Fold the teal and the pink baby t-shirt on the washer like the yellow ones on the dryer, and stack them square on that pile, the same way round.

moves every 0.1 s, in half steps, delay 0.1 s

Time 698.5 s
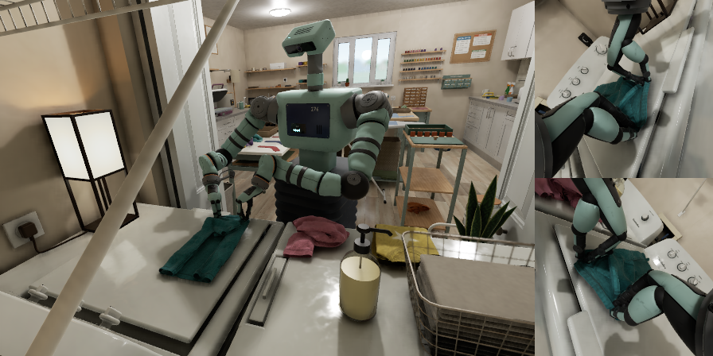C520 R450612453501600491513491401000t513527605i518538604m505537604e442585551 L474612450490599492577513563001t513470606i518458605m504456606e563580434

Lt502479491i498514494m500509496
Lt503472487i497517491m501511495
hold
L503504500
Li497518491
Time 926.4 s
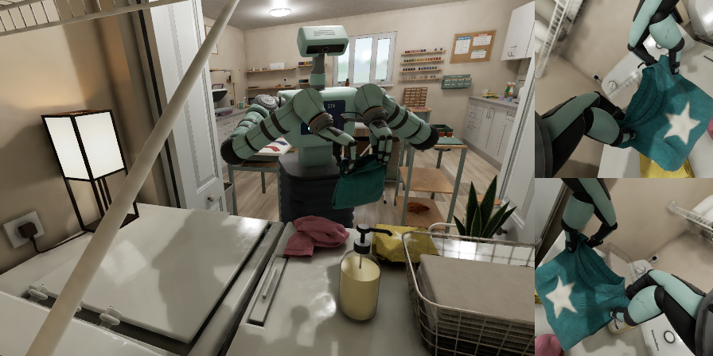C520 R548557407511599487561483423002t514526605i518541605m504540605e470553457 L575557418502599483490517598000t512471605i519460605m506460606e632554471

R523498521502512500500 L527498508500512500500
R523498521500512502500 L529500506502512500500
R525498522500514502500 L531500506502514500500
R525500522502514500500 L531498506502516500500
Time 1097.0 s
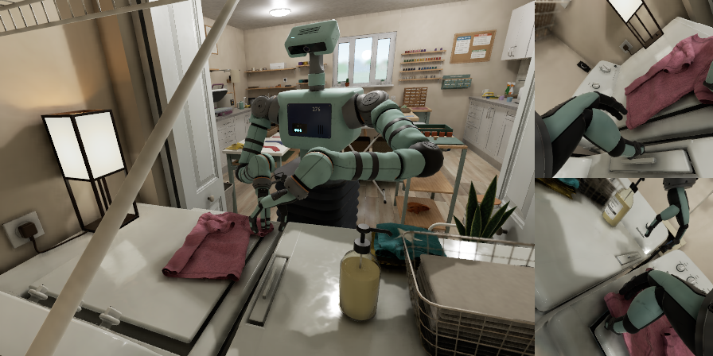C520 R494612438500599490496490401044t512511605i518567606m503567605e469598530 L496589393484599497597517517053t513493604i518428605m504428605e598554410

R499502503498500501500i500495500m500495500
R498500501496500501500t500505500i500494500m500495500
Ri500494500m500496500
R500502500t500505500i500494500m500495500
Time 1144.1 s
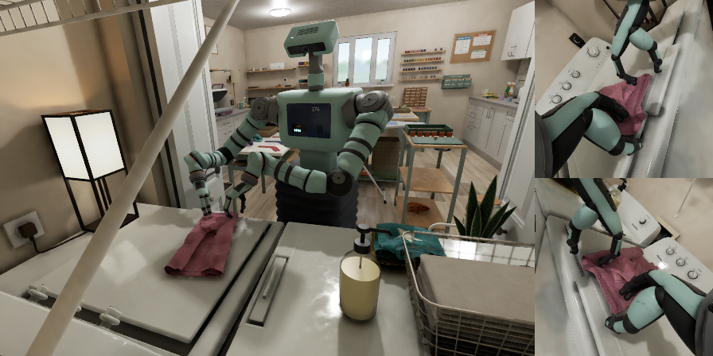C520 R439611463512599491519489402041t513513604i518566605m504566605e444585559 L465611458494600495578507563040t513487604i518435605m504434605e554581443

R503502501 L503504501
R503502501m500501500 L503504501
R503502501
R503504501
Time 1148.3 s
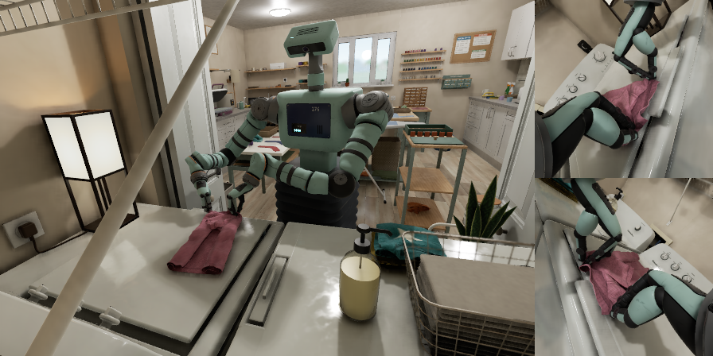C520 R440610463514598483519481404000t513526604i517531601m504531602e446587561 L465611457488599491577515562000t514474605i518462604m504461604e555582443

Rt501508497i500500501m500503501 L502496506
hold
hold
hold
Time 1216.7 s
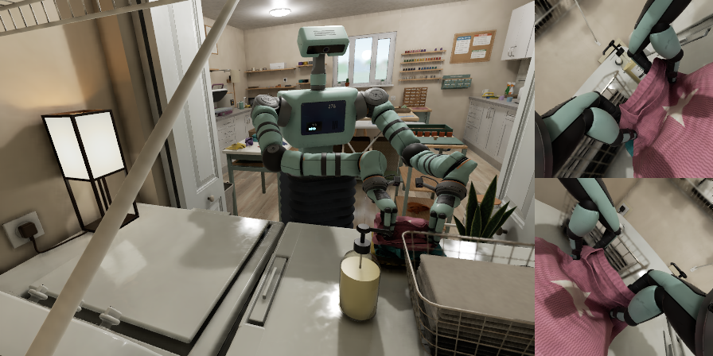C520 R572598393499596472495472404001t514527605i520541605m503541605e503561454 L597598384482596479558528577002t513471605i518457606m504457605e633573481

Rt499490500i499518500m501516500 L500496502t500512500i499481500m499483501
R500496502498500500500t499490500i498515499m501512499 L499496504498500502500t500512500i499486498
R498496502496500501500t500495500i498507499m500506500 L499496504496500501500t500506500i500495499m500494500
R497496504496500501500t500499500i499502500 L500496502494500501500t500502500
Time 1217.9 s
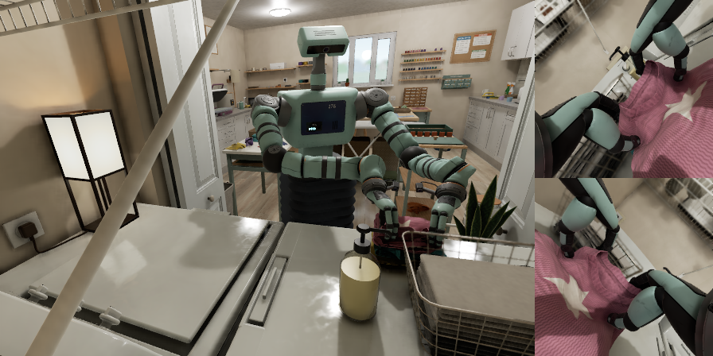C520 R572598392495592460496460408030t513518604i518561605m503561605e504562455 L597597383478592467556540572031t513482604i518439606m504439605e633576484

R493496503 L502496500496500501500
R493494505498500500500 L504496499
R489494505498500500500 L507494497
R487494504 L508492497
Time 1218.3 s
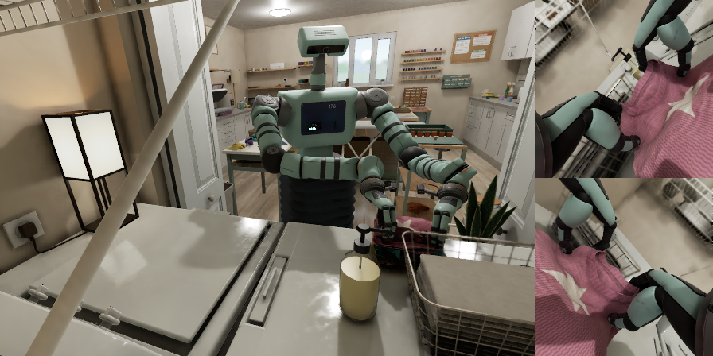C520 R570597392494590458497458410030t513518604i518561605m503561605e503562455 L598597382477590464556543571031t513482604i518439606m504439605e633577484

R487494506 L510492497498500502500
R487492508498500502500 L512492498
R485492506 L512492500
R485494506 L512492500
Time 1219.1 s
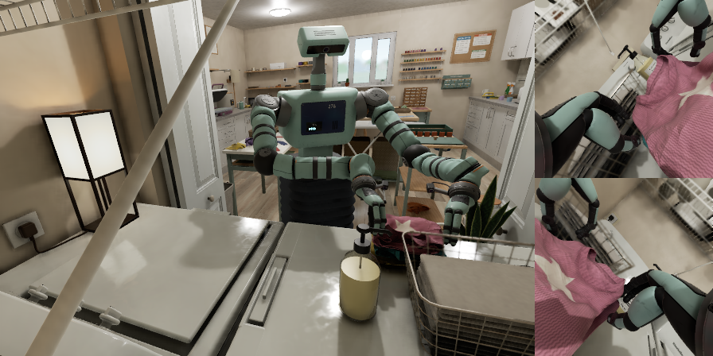C520 R565595394493590457497457410030t513518604i518561605m503561605e496564455 L603595380476590463555544571031t513482604i518439606m504439605e635575483

R484490510 L514492500
R485490508502500500500 L514490500502500498500
R488492510 L512488500
R490490511502500498500 L510488499502500498500
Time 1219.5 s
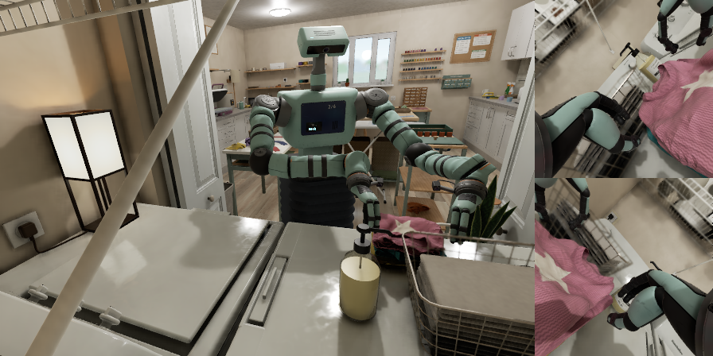C520 R562594395494591458497458409030t513518604i518561605m503561605e492563455 L607594379477591465556542572031t513482604i518439606m504439605e636573482

R493488509504500499500 L510488501
R497488508504500499500 L508488503504500499500
R499488510504500499500 L507488505506500499500
R499486510504500499500 L507486505506500499500
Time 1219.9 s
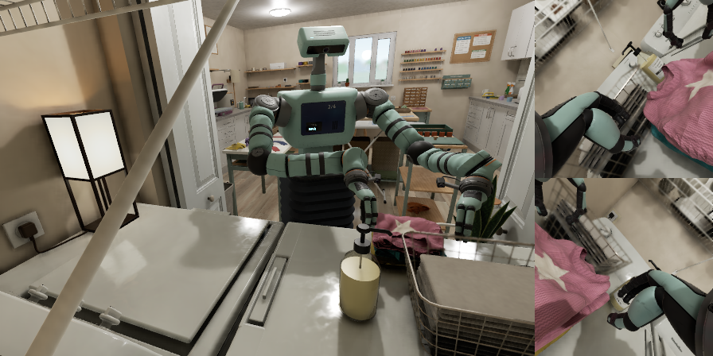C520 R561592397495592461496461408030t513518604i518561605m503561605e491563455 L609592379478592468556539573031t513482604i518439606m504439605e637571481

R499484510507500497500 L505482507504500499500
R498484512507500497500 L505482509505500497500
R498482512504502499500 L506484511507500497500
R500482514504502499500 L506482511507500497500
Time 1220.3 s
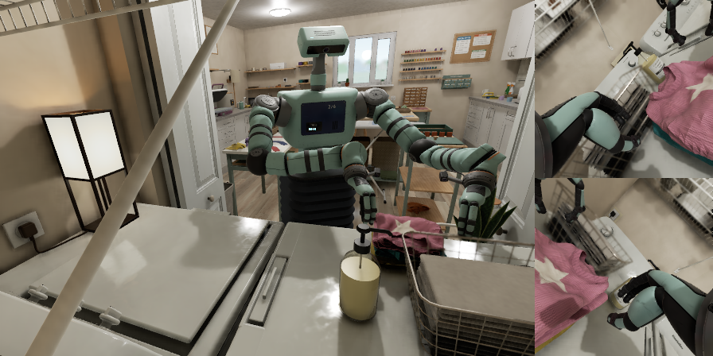C520 R560590399496594465496465407030t513518604i518561605m503561605e490563455 L611589380479594471557535574031t513482604i518439606m504439605e639569481

R502482514507500497500 L506480513504500499500
R500480514506500499500 L506480513504500499500e500494498
R500478514504500499500 L506478515507500497500
R502478516505500497500 L504476517507500497500
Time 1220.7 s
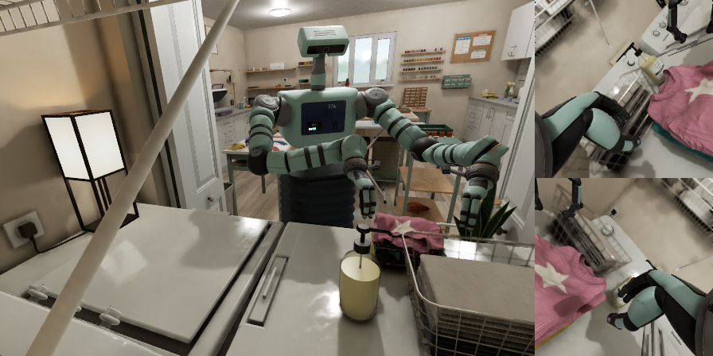C520 R561586402497595469495469405030t513518604i518561605m503561605e491563455 L612586383481595475557531576031t513482604i518439606m504439605e641568481

R500478516506500499500 L504478517504500499500
R500476516506500499500e503492494 L504476517504500499500
R501476518504500499500 L506476517507500497500
R502476516504500499500 L504476517506500499500
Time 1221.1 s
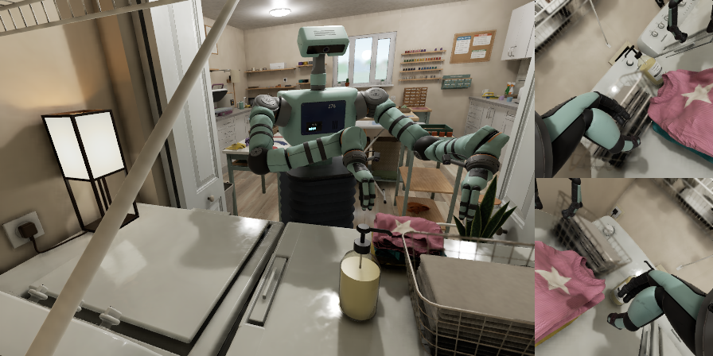C520 R561582405499596473495473404030t513518604i518561605m503561605e491563455 L614582386482596479558527577031t513482604i518439606m504439605e643567481

R501484510 L500482512
hold
R498496502
hold
R500496502t500497500i500502500m500502500 Lt500503500i500497500m500497500
R505496505502500498500t500492500i500507500m500507500 L493496507500502498500t500507500i500493500m500493500
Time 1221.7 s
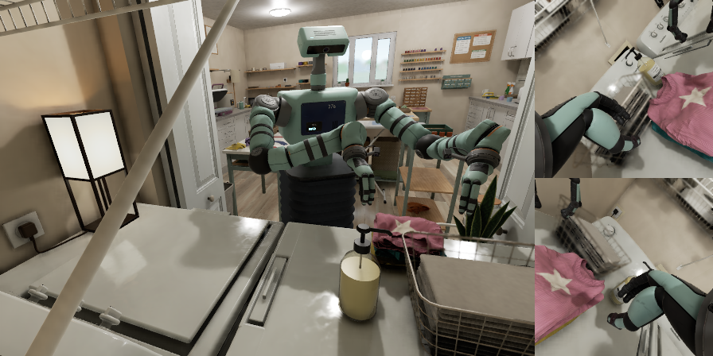C520 R562579407499597474495474403030t513518604i518561605m503561605e492562455 L614579388482597481558526578031t513482604i518439606m504439605e645566482

R511498506t500493500i500507500 L490496513501504496500i500493500
R516498504502498500500 L488498514503506496500
R518498505504498501500 L488498516502506498500
R517500507504498501500 L485498518502506498500
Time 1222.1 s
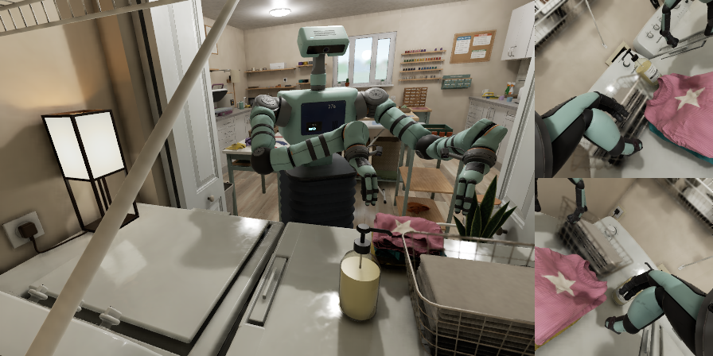C520 R564579407500597476495476403043t513511604i518567605m503567606e494562455 L613579390484597483560524576043t512488604i518433606m504433605e645566482

R519500507504498501500 L483500518503506496500
R521500505504498499500 L483502518503508496500
R521500505504498499500 L483502518503508496500
R521502505504496501500 L483504520503508496500
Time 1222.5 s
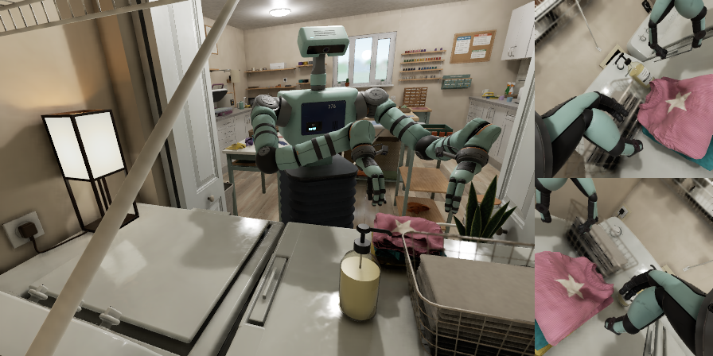C520 R569580408500598479496479402044t513511604i518568605m503568606e498562455 L610580393485598485564521573044t512489604i518432606m504432605e645567483

R520506505504496501500 L481504520503508496500
R519506507504498499500 L483506518503510496500
R520506505504498499500 L483506518505510495500
R518508503506496501500 L484508516505510495500
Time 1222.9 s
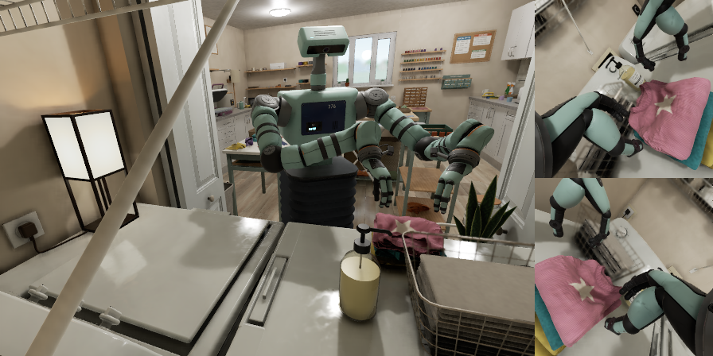C520 R574582409500598483498483402044t513511604i518568605m503568606e503562455 L606582397487598488570518570044t512489604i518432606m504432605e645568483

R516510504506496501500 L486510514503510496500
R514510504506496499500 L486510512503510496500
R512510502e508492497 L486510512505510495500
R510512501504498499500 L488512510505510495500
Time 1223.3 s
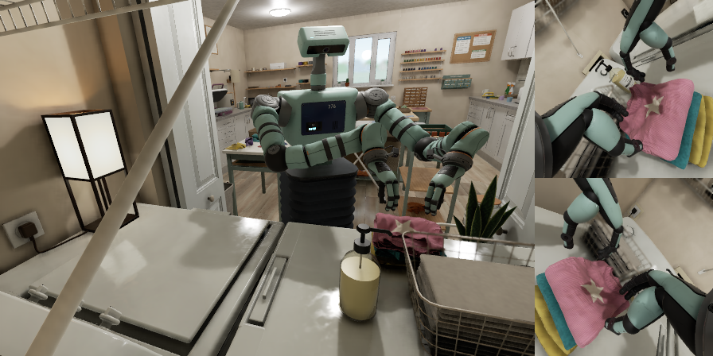C520 R578585409500599487501487401044t513511604i518568605m503568606e506561455 L603585400490599491575513565044t512489604i518432606m504432605e645568483

R506512501504498501500 L491512509503508496500
R506514501502498500500 L491514509
R504518503 L491518507
R502522502 L493522505
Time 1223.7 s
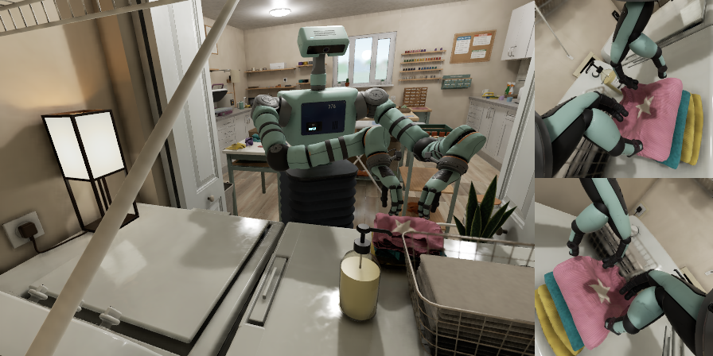C520 R580588409500599490503490401044t513511604i518568605m503568606e507561455 L602588401492600494579510561044t512489604i518432606m504432605e643569483

R502522502 L495522505
R500520502 L497520506
R500520502 L497520504
R500518502 L498518502
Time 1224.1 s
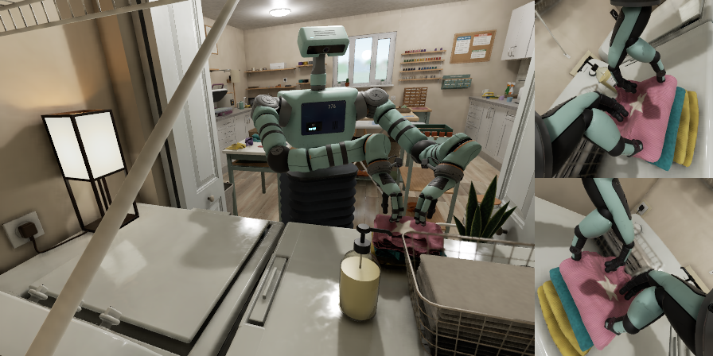C520 R581594409501599490503490401044t513511604i518568605m503568606e508563456 L601594402492600494579510561044t512489604i518432606m504432605e643571484

R498516502 L500518502
R498516502 L500516502
R498516502 L498514502
R498514502 L498512502
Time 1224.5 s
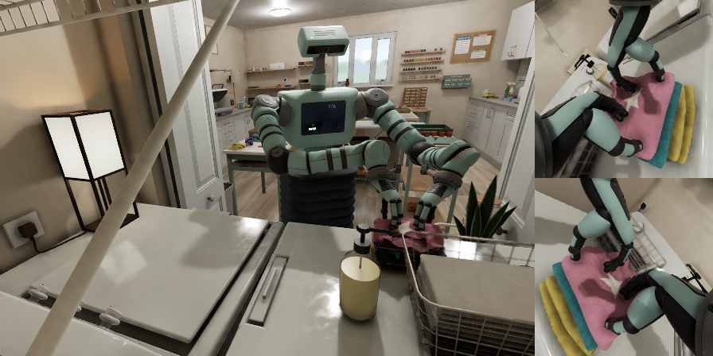C520 R581598409501599490503490401044t513511604i518568605m503568606e507564457 L601598402492600494579510561044t512489604i518432606m504432605e642573485

R497512504 L498512502
R499510504 L497510504
R500508502 L499508504
L500504502
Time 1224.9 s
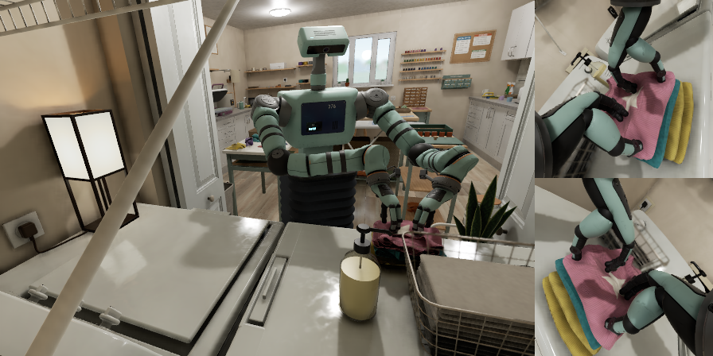C520 R581602409501599490503490401044t513511604i518568605m503568606e507565457 L601602402492600494579510561044t512489604i518432606m504432605e641575486

hold
hold
Rt500499500
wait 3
R498498502 Lt500501500
Li500500499
hold
Lt501501501
hold
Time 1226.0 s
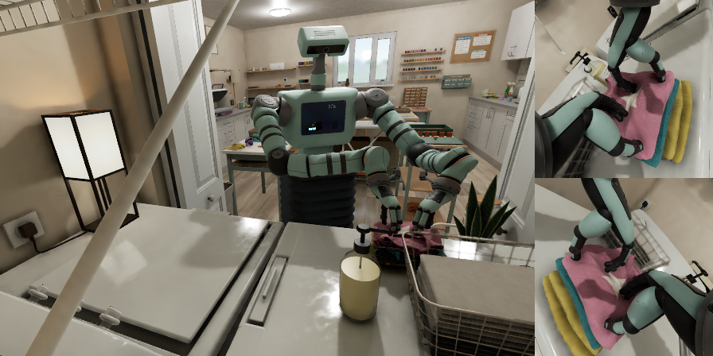C520 R581602409501599490503490401045t513510604i518568605m503568605e508566458 L601602402492600494579510561045t513490605i518432605m504432605e641575486

hold
Li500500501
hold
Lt500501499
Lt500496499i500504500m500502500
Lt500490498i500508499m500504499
Lt500490499i500508499m500505499
Lt500494500m500504500
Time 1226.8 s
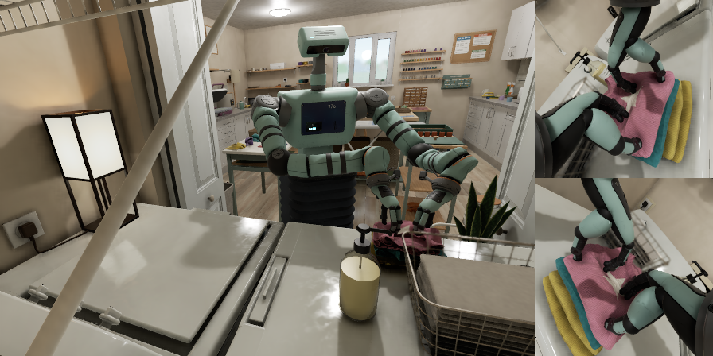C520 R581602409501599490503490401045t513510604i518568605m503568605e508566458 L601602402492600494579510561036t513484604i518437605m504435605e641575486

Lt500498500m500503500
hold
Lm500502500
Lt500501500
Rt500500501
hold
Lt500501501i500500501
hold
L498498502
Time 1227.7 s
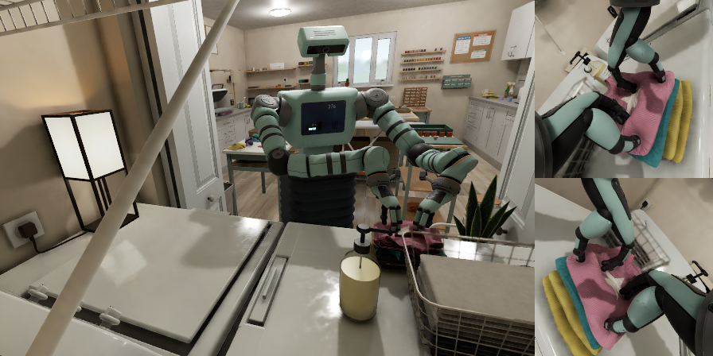C520 R581602409501599490503490401045t513510605i518568605m503568605e508566458 L601602402492600494579510561031t513483605i518440605m504439605e641575486

R498500502t499500499 L498500502i500501500m500501501
Rt500500499i500498500m500499500 L498502502t500499500m500502501
R498500502t500506499i500495500m500496500 L498504502i500501500
R498500502t500507499i500494499m500496499 L498504502i500502500
R498500502t500505499m500496499 L498504502t500499500m500501500
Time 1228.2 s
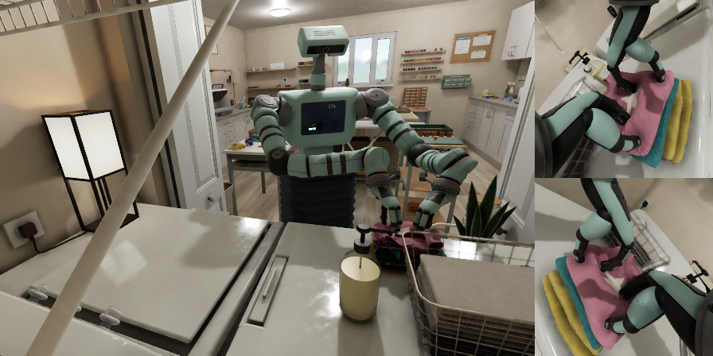C520 R581603409501599490503490401042t513512604i518566605m503566605e507566458 L601603402492600494579510561030t513483605i518441605m504440606e641575486

R498500502t500502500i500497500m500497500 Lm500501500
R500500502 Lt500498500
R500500502m500498500 Li500501500m500501500
R498500502m500498500 L498500502m500502500
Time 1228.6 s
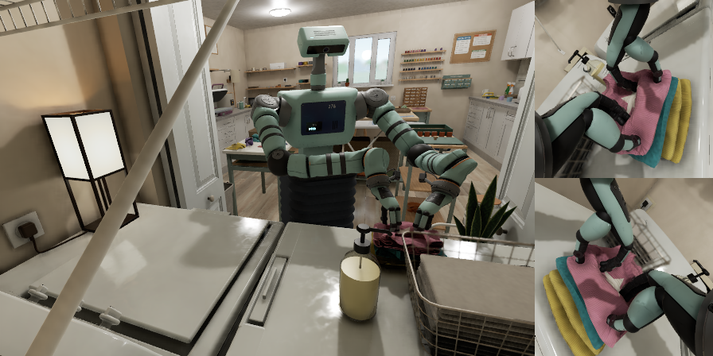C520 R581603409501599490503490401033t513516604i518561605m503563605e508566458 L601604402492600494579510561028t513482605i518442606m504441606e641575486

L498502502i500502500
R498500502
Lt500498500
R498500502m500499500 L500500502
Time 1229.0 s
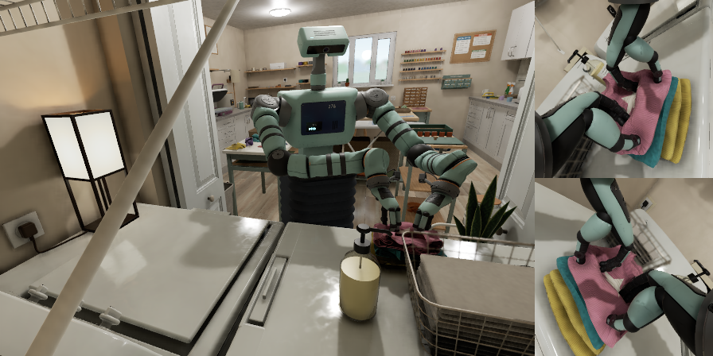C520 R581604409501599490503490401033t513516604i518561605m503561605e508566458 L601604402492600494579510561027t513482605i518442606m504442606e640575486

L500502502i500502500m500502500
R498500500
L498500502t500498499
R500500502 Li500502499
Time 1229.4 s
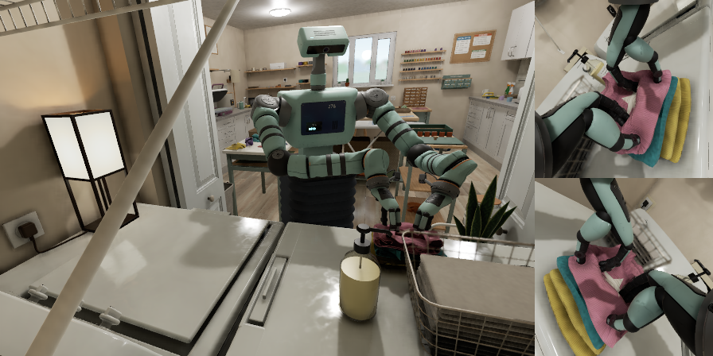C520 R581604409501599490503490401032t513516604i518561605m503561605e508566458 L601605402492600494579510561025t513481605i518443606m504443606e640575486

L498502502
R498500502
hold
R498500502
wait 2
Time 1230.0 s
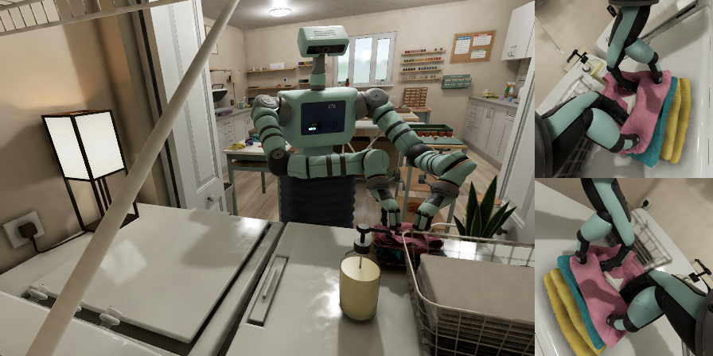C520 R581605409501599490503490401032t513516604i518561605m503561605e508566458 L600605402492600494579510561024t513480604i518444605m504444606e640576486

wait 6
R498490500 L500490502
R498482500 L500482502
R498476502 L498476502
R498472502m500499500 L498472502
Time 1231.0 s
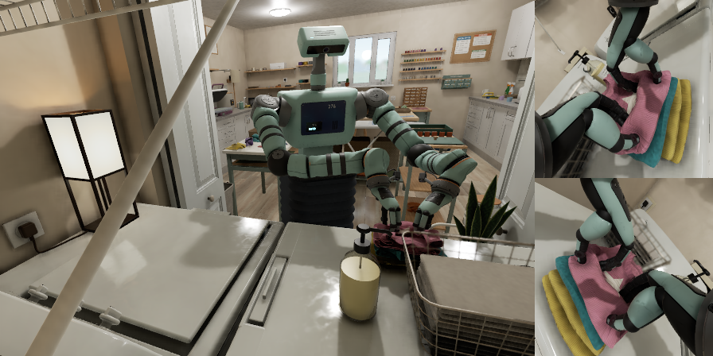C520 R581603409501599490503490401032t513516604i518561605m503561605e508566458 L601603402492600494579510561023t513480604i518444605m504444606e641575486

R500470502 L498470502i500501500
R499468504 L500468502
R499468504i500499500 L500466502
R498468502t500496500i500506500m500507500 L498466502
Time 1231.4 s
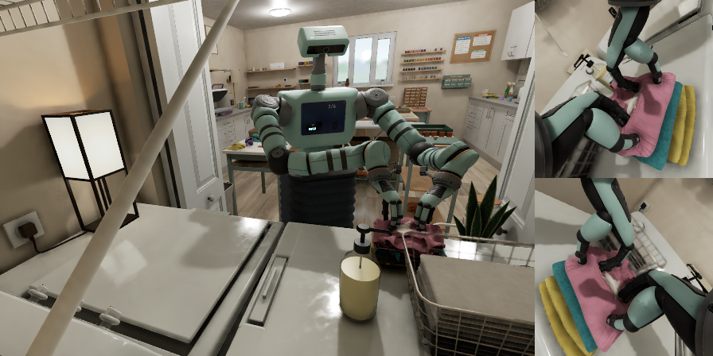C520 R581597409501599490503490401032t513516604i518561605m503560605e508564457 L601598402492600494579510561022t513479604i518445605m504444606e642573485

R498468502t500494500i500508500m500508500 L497468504t499502500i500495500m500496499
R497468504 L499470504500498500500t499508501i500490501m500490500
R493468507498500500500t500497500i500503500e497486493 L502470500498496502500t500510501i500488501m500488500
R489468508496502499500 L504472501498494502500t500508500i500491500
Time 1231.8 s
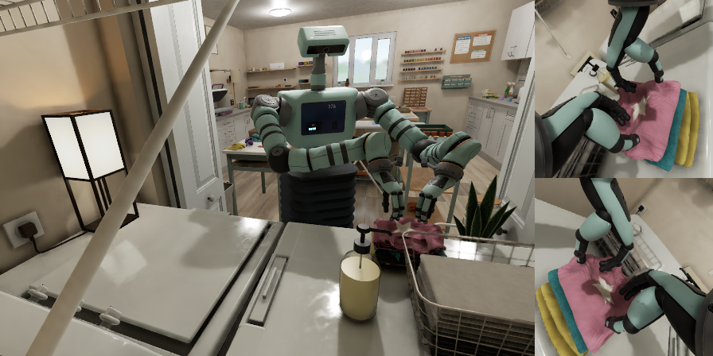C520 R581591409501599490503490401043t513512604i518567605m503567605e508563456 L601591402492600494579510561029t513481604i518440605m504440605e643570484

R484470512496502501500 L508474501498492502500
R477472517 L514476500497492504500
R473474516496500499500 L516476498497494504500
R473476516496502499500 L518476499498494502500
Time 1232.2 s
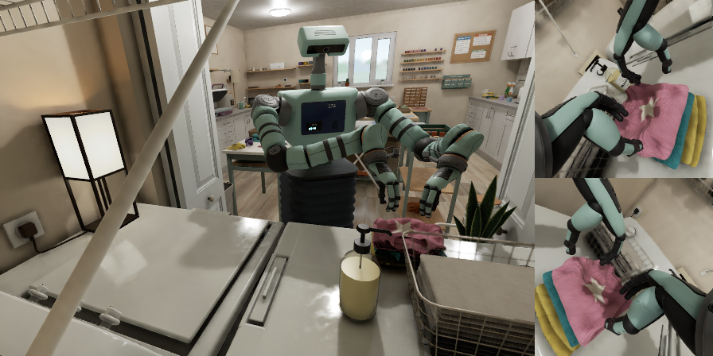C520 R578585411500599487502487401045t513511604i518568605m503568605e506562455 L603586401491599492575513565045t513489604i518432605m504432605e645569484

R471480516496502501500 L518478499498494502500
R474482512 L518480499498492502500
R474484510498502500500 L516482500498492502500
R474486510496502499500 L514484500498494502500
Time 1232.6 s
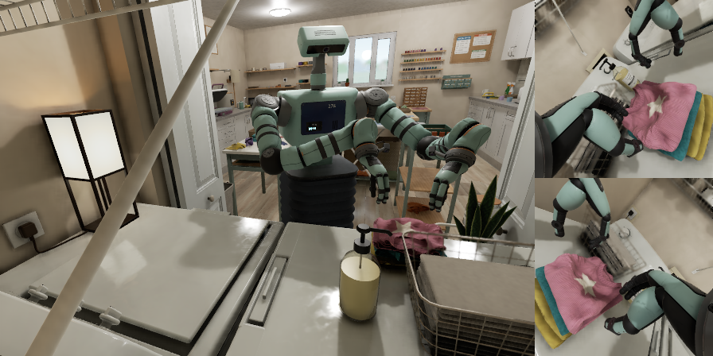C520 R572581414500599484501484401045t513511604i518568605m503568605e501564456 L607582400490599490571515569045t513489604i518432605m504432605e648568485

R474486510 L512484498498494502500
R475488508498500502500 L513486496495494503500
R475490508498502502500 L513488496495494503500
R477492509498502500500e480500499 L511488495498494502500
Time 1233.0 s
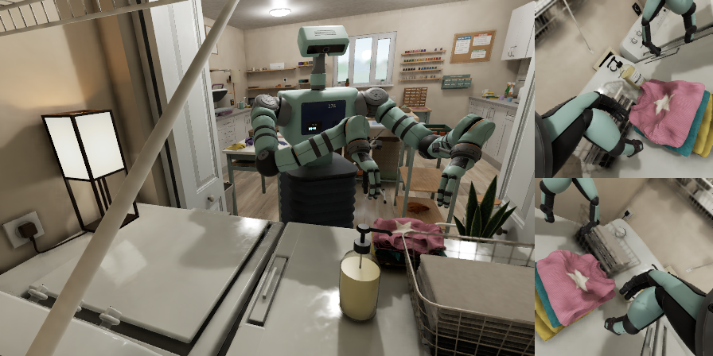C520 R567578415500598482501482402045t513511604i518568605m503568605e497565456 L611579399488598487568518571045t513489604i518432605m504432605e650567486

R479492507498500500500 L509490493498494502500
R479494507498500500500 L507490493498496502500
R481494507498502500500 L507492497498496502500
R483496506 L506492499
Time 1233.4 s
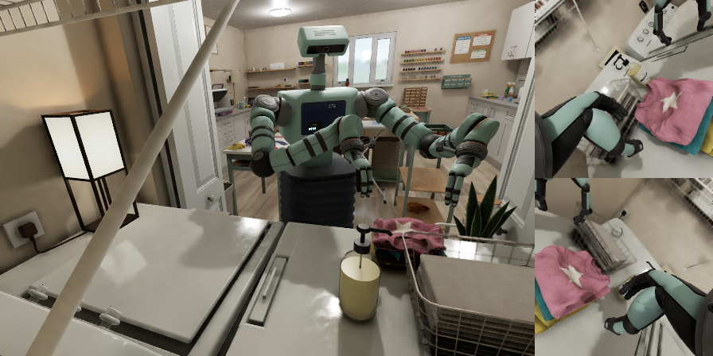C520 R562577416500598480500480402045t513511604i518568605m503568605e493566457 L613578398487598485564520574045t513489604i518432605m504432605e650567486

hold
hold
hold
hold
R504498499t500504500i500497500m500497500 L492498501502498500500t500497500i500503500m500503500
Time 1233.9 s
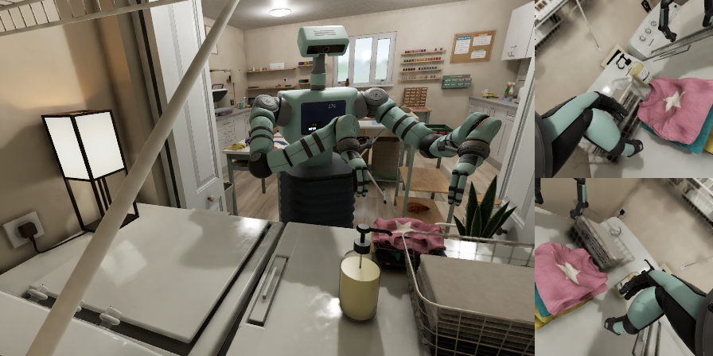C520 R560577417500598480499480402045t513511604i518568605m503568605e491567457 L614577397487598484563521574045t513489604i518432605m504432605e651566486

R513500494500500498500i500498500m500499500 L486500502504498501500i500502500m500501500
R518502488503502494500t500512499i500493499m500496499 L483502504504498501500t501489499i500507499m500504499
R518504486505502495500t500501500i500499500m500499500 L483504504506498501500t500499500i500501500m500501500
R520506487505502495500t500509499i500494500m500496500 L482506501508498501500t500492499i500506499m500504499
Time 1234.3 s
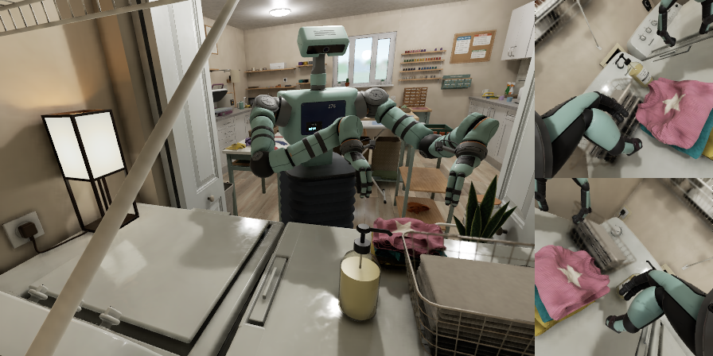C520 R563578415502598481498481402037t513516604i518565605m503566605e493566457 L612578397486598486562519576038t513485604i518435605m504434605e650566485

R522506487505502495500t500497501i500501501m500499501 L479506503508498501500t499503500i500500501m500501500
R524508487505502493500i500501500 L477506503508498501500
R524510487505502493500m500501500 L477508503508498501500t500504501
R522510487505504493500 L477510503508496501500i500499500
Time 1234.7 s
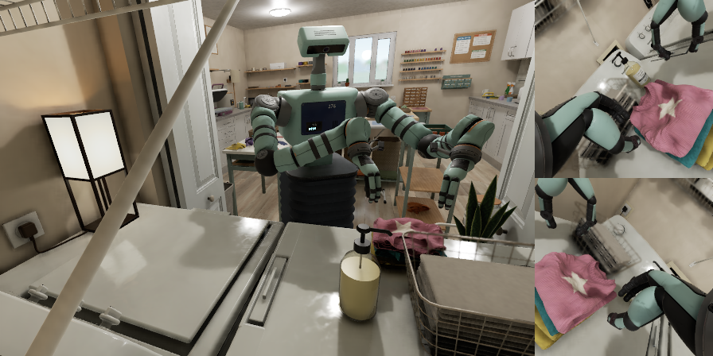C520 R568580412505599485496485401033t513517605i518563605m503564606e497565456 L608580397486599492561515578035t513483604i518437606m504436605e648566483

R520512487505504491500 L479512503510496501500
R520514489505502491500 L481514503512498502500
R516514490505502491500 L483514504512498502500
R511516494507504491500 L486514502510496501500
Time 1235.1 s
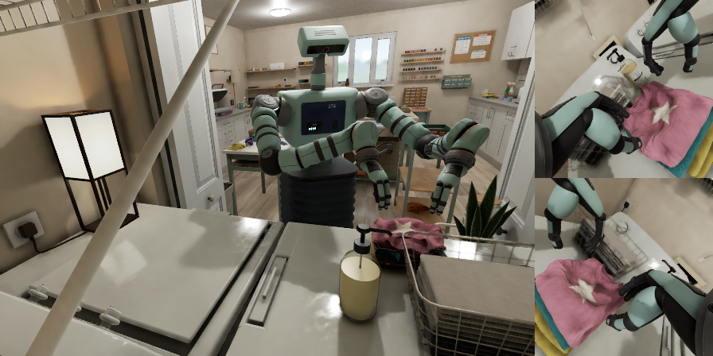C520 R574584408511599489493490401036t513516605i518564605m503564605e501564456 L604583398484599499559510580037t513485605i518436606m504436605e645566482

R509516495507504491500 L488514502510496501500
R508518499 L492518503
R504520501 L492520503
R504520501 L493520503
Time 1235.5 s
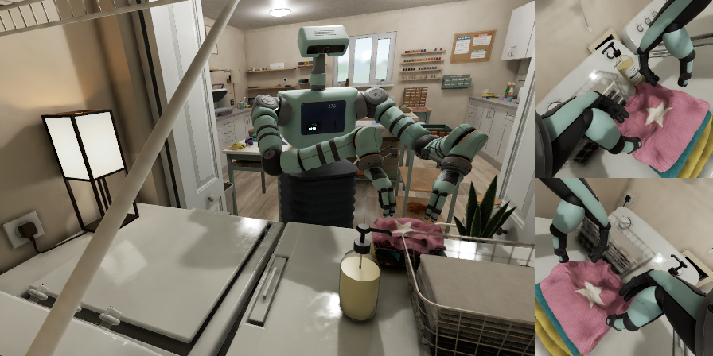C520 R576588407516599494490495401036t513516605i518564605m503564605e503565457 L601587398483598506557505582037t513485605i518436606m504436605e643566481

R502520500 L495520503
R500522502 L495522503
R499522504 L497522504
R499520504e496500499 L497520504
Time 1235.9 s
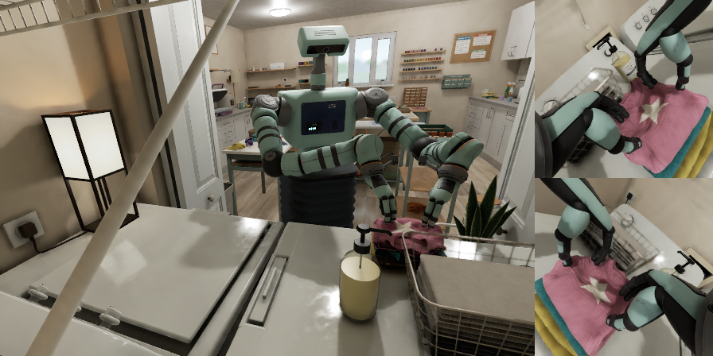C520 R577593407516599494490495401036t513516605i518564605m503564605e503567458 L600593398483598506557505582037t513485605i518436606m504436605e642568482

R498518502e496498499 L498516502
R498514502 L498514502e488510500
R498514502 L500514502
R498514502 L499514504
